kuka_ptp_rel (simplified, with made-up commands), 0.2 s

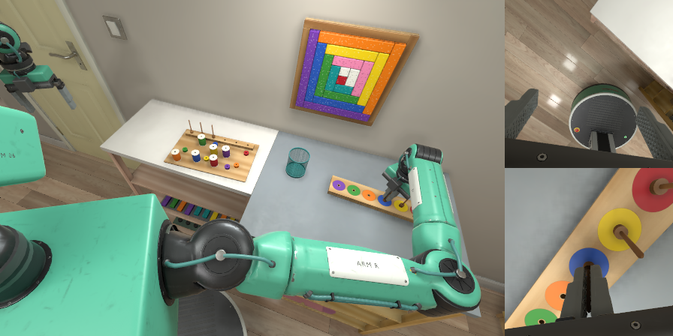R joints 115 110 -115 77 -98 86 -135, 277 -842 54, 1 0 -100, -97 -25 0, 5. L joints 111 40 -97 87 -75 97 -133, 637 237 296, 0 0 -100, 0 -100 0, 110. Torso joints 635. Base. Camera -77 -271 753, 62 -13 -77, -17 -98 2

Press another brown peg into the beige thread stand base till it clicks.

R: PTP_REL {A1 -0.04, A2 -0.02, A3 -0.04, A4 -0.03, A5 0.00, A6 -0.08, A7 0.00}
R: GRIP(21.8)
